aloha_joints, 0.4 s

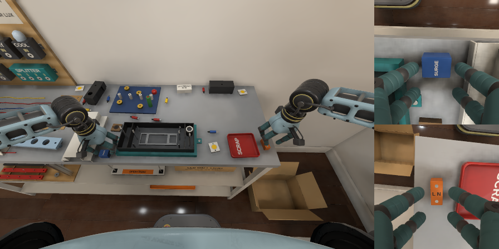R joints 105 71 -123 115 -93 72 127, 415 -315 862, 0 -1 -100, -10 100 -1, 28, tips 19 -22 131, 19 22 131, -19 22 131, -19 -22 131. L joints 82 76 -104 116 -102 72 133, 393 319 822, 0 0 -100, -1 100 0, 43, tips 19 29 131, 19 -29 131, -19 -29 131, -19 29 131. Torso joints 678. Base. Head 0 55. Camera 125 0 1367, 57 0 -82, 0 -100 0
[1.423, 1.318, -1.809, 2.032, -1.783, 1.248, 2.330, 0.38, 0.019, 0.029, 0.131, 0.019, -0.029, 0.131, -0.019, -0.029, 0.131, -0.019, 0.029, 0.131, 1.837, 1.242, -2.140, 2.000, -1.632, 1.250, 2.219, 0.25, 0.019, -0.022, 0.131, 0.019, 0.022, 0.131, -0.019, 0.022, 0.131, -0.019, -0.022, 0.131, 0.678, 0.000, 0.000, 0.000, 0.001, 0.961]

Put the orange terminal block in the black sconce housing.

[1.419, 1.316, -1.811, 2.027, -1.784, 1.244, 2.320, 0.31, 0.019, 0.023, 0.131, 0.019, -0.023, 0.131, -0.019, -0.024, 0.131, -0.019, 0.023, 0.131, 1.837, 1.242, -2.140, 2.000, -1.631, 1.250, 2.219, 0.26, 0.019, -0.023, 0.131, 0.019, 0.023, 0.131, -0.019, 0.023, 0.131, -0.019, -0.022, 0.131, 0.678, 0.000, 0.000, 0.000, 0.001, 0.961]
